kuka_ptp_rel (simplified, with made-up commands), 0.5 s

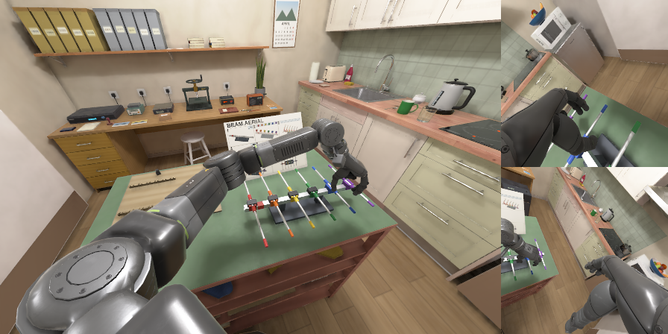R joints 130 28 -72 81 -91 109 -127, 444 -131 519, 0 0 -100, 100 0 0, 96, tips 15 -12 123, 21 106 124, 4 106 125, -13 107 122, -28 104 102. L joints 77 24 -62 73 82 -72 -19, 583 57 150, 0 0 -100, -47 88 0, 49, tips 15 -15 124, 24 -78 125, 6 -79 125, -10 -40 66, -22 -39 59. Torso joints 311. Base. Head 38 36. Camera 76 54 556, 62 50 -61, 62 -79 -2

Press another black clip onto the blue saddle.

R: PTP_REL {A1 -0.01, A2 -0.06, A3 -0.02, A4 -0.11, A5 -0.03, A6 -0.02, A7 -0.06}
L: PTP_REL {A1 -6.34, A2 17.82, A3 4.42, A4 13.58, A5 11.69, A6 -4.30, A7 -15.01}
L: GRIP(48.5)
